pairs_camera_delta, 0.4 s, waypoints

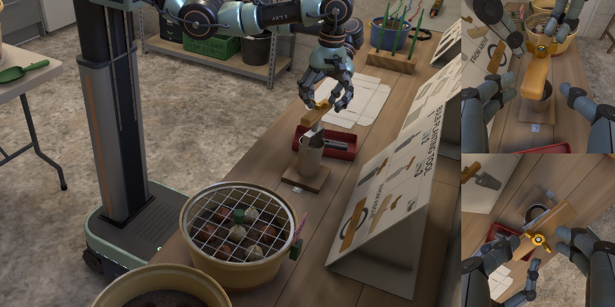R 224 -135 1123, -4 81 59, -97 12 -23, 45, tips 0 -32 145, 12 30 146, -12 31 146. L 249 -137 1189, -39 86 -35, -90 -27 34, 55, tips 0 36 145, 12 -36 147, -12 -36 147. Base. Camera 804, 4 -80 -59

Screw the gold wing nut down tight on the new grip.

R: position x=-22 y=-22 z=-34 rotation rx=-1.0 ry=-3.4 rz=-16.7 grip=+1 thumb thumb_x=+0 thumb_y=+0 thumb_z=+0 index index_x=+0 index_y=+0 index_z=+0 middle middle_x=+0 middle_y=+0 middle_z=+0 | L: position x=+14 y=-39 z=+17 rotation rx=+0.0 ry=-0.2 rz=-0.1 grip=+1 thumb thumb_x=+0 thumb_y=+0 thumb_z=+0 index index_x=+0 index_y=+0 index_z=+0 middle middle_x=+0 middle_y=+0 middle_z=-1 | base forward=+0 left=+0 turn_left=+0.0
